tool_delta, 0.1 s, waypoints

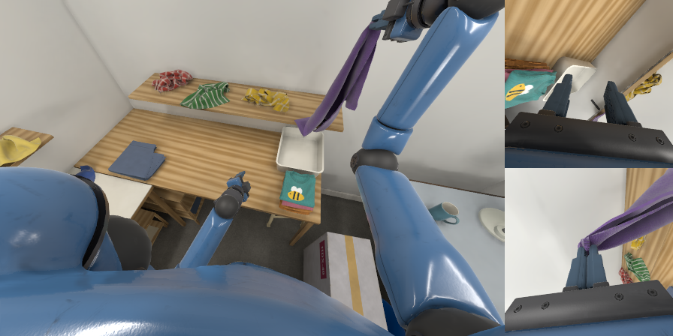R 322 144 554, -6 42 91, -11 90 -42, 5. L -36 646 390, 20 57 80, -36 -71 60, 50. Base. Camera 1716, 0 82 57, 100 0 0

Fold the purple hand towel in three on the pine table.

R500500500500500501501 L500500501 B413508500
